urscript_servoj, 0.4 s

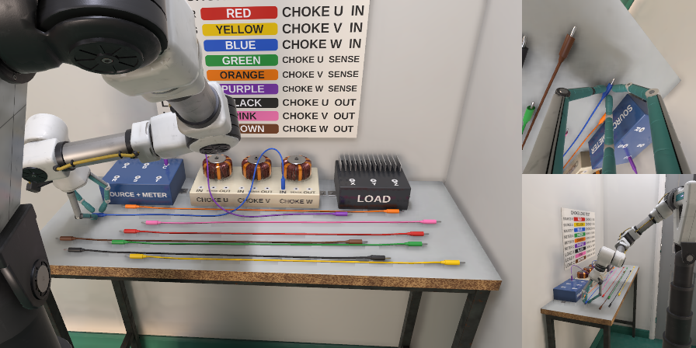R joints 50 17 -93 98 27 -84 96, 538 42 20, 39 -6 -92, 91 -13 39, 14, tips 0 -13 199, 12 7 199, -11 7 199. Torso joints 540. Base. Camera -383 -293 616, 86 -10 -50, -14 -99 -3
servoj([0.8736, 0.2970, -1.6306, 1.7074, 0.4625, -1.4588, 1.6779])
rq_move(235)
set_thumb([0.000, -0.013, 0.199])
set_index([0.012, 0.007, 0.199])
set_middle([-0.011, 0.007, 0.199])
set_torso([0.540])
set_base([0.000, 0.000, 0.0000])

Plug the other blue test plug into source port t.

servoj([0.8434, 0.2581, -1.6231, 1.6981, 0.4461, -1.5397, 1.8164])
set_middle([-0.012, 0.006, 0.200])
set_torso([0.541])
